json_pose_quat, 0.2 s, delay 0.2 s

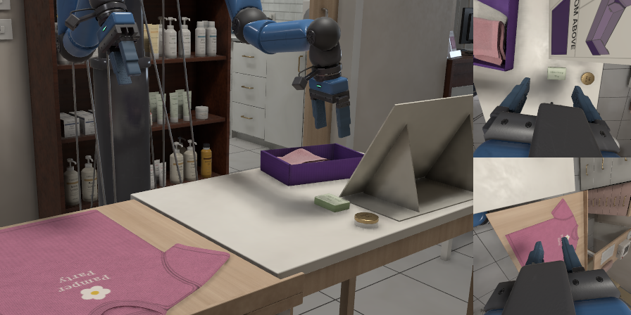R 414 -260 1106, 50 -1 -87, 87 -1 50, 38. L 594 181 974, 2 19 -98, 98 -21 -2, 86. Base. Camera 1555 -871 1272, -76 60 -26, 62 79 2
{"right": {"position": [0.414, -0.260, 1.106], "rotation": [0.184, 0.687, 0.678, 0.182], "gripper": 0.038}, "left": {"position": [0.594, 0.181, 0.974], "rotation": [0.068, -0.773, -0.627, -0.067], "gripper": 0.086}, "base": [0.000, 0.000, 0.000]}

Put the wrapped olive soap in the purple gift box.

{"left": {"position": [0.610, 0.173, 0.976], "rotation": [0.073, -0.734, -0.671, -0.077]}}
